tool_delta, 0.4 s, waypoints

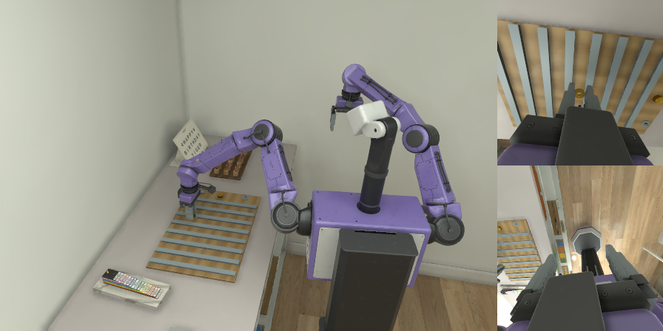R 386 729 1431, 0 100 0, 100 0 -9, 94. L -218 1054 1293, -2 100 2, 29 -1 96, 21. Base. Camera 1998, 1 54 84, 100 -1 0

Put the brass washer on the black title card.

R500500500500500500500 L576349500501502501494 B500500500
